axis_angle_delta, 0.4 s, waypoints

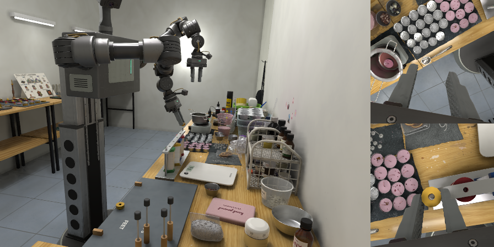R 401 116 170, 44 7 -90, 14 -99 0, 25. L 399 351 370, 0 0 -100, -58 -81 0, 40. Base. Camera 803 -1037 461, -31 92 -24, 95 32 4

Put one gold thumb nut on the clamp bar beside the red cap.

right position: 0.0 0.0 -1.0; gripper: 0.0
left position: 0.0 0.0 0.0
base: 0.0 0.0 0.0
